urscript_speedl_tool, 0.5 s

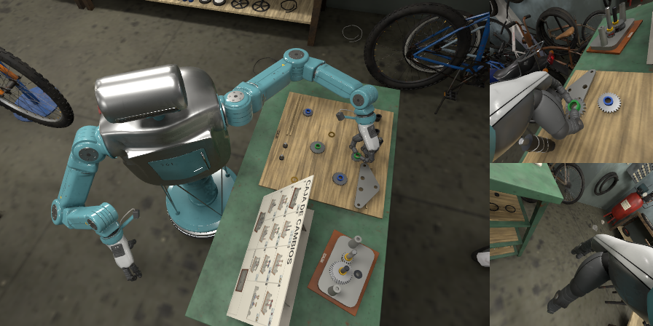R -435 1009 208, -3 100 9, 26 10 -96, 96, tips 15 -12 123, 21 106 124, 4 106 125. L 360 931 545, -18 98 -10, -55 -2 83, 8, tips 18 -31 107, 18 -63 107, 7 -45 62. Base. Camera 1026, -5 87 49, 100 6 0

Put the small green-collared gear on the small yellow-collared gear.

speedl(in_tool([0.000, 0.000, 0.000, 0.00, 0.00, 0.00]), a=5) # right
rq_move(0) # right
set_thumb([0.000, 0.000, 0.000]) # right
set_index([0.000, 0.000, 0.000]) # right
set_middle([0.000, 0.000, 0.000]) # right
speedl(in_tool([0.173, -0.163, -0.022, 0.01, 0.00, -0.11]), a=5) # left
rq_move(255) # left
set_thumb([0.000, 0.000, 0.000]) # left
set_index([0.000, 0.000, 0.000]) # left
set_middle([0.000, 0.000, 0.000]) # left
set_base([0.000, 0.000, 0.000])
